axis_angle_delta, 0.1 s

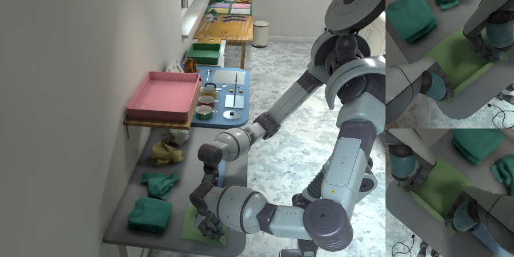R 500 226 779, -65 -1 -76, 75 18 -64, 0, tips 21 44 154, 30 62 155, 5 60 153. L 497 386 776, -65 0 -76, -75 17 64, 0, tips 20 -49 154, 26 -67 154, 5 -64 154. Base. Camera 456 1285 1892, 13 -82 -56, -99 -15 -1

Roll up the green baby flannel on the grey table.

right position: 1.3 -0.1 -0.1; rotation: -0.02 1.00 -0.02 1.3; thumb: 0.4 3.4 -1.5; index: -0.2 -2.3 -1.0; middle: 0.1 -0.9 -0.5
left position: 1.3 0.0 0.0; rotation: -0.02 0.99 0.15 1.3; thumb: 0.6 -3.5 -1.5; index: 0.3 1.9 -0.8; middle: 0.1 1.0 -0.5
base: 0.0 0.0 0.0
